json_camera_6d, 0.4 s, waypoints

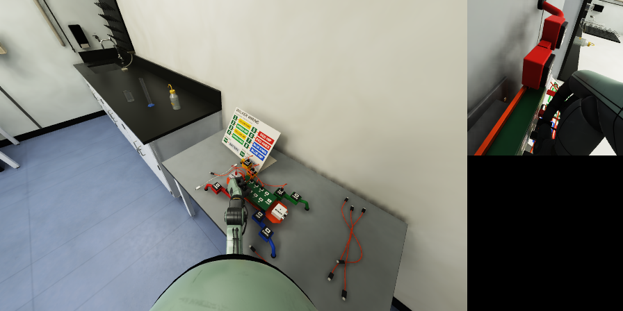R 69 159 854, 66 -16 73, -69 -51 52, 1, tips 22 41 128, 24 69 131, 8 54 76, -13 52 68. Base. Head 0 44. Camera 807, 0 -72 -69
{"arm": {"position": [0.069, 0.159, 0.854], "rotation": [-0.286, 0.847, 0.448, -0.690, -0.507, 0.517], "gripper": 0.001, "thumb": [0.022, 0.041, 0.128], "index": [0.024, 0.069, 0.131], "middle": [0.008, 0.054, 0.076], "ring": [-0.013, 0.052, 0.068]}, "base": [0.000, 0.000, 0.000], "head": [0.000, 0.767]}

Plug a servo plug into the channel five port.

{"arm": {"position": [0.070, 0.164, 0.860], "rotation": [-0.286, 0.847, 0.447, -0.690, -0.506, 0.518], "gripper": 0.000, "thumb": [0.024, 0.054, 0.122], "index": [0.027, 0.056, 0.123], "middle": [0.008, 0.054, 0.077], "ring": [-0.014, 0.052, 0.068]}, "base": [0.000, 0.000, 0.000], "head": [0.000, 0.768]}
